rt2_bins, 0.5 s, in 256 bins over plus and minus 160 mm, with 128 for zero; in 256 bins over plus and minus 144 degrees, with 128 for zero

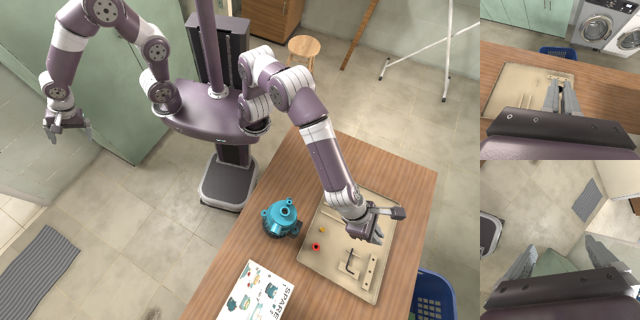R 323 -430 353, 31 -29 -90, 54 -73 42, 94. L 398 619 350, 19 70 -69, 97 -25 1, 11. Base. Camera 567 287 1004, -42 -14 -89, -26 97 -3

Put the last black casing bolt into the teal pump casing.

0 128 128 128 128 128 128 0 123 19 136 128 128 128 255 128 128 128
